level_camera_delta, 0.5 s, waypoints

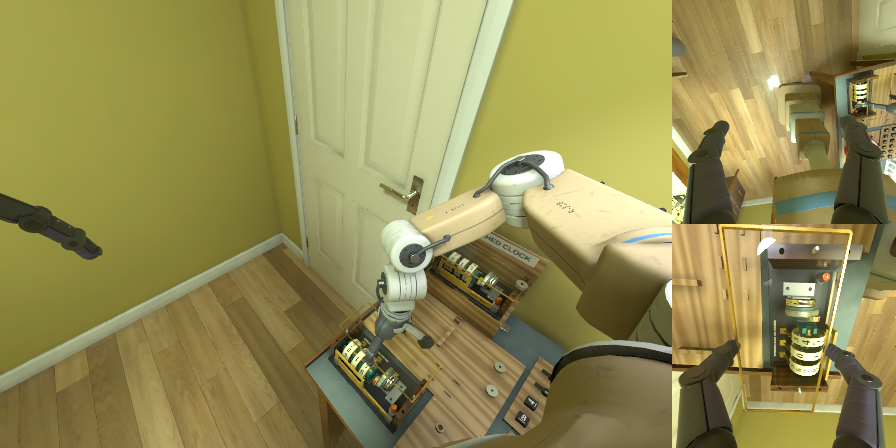R 118 624 301, 0 100 0, -75 0 -66, 99, tips 0 -60 147, 0 55 147. L -331 208 169, 0 100 0, 87 0 50, 126, tips 0 75 146, 0 -74 147. Base. Head -30 40. Camera 739, 0 65 76, 100 0 0

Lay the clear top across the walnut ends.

R477511476500500500485t500512501i500481500 L500500500500500500500 B500500500 E501500
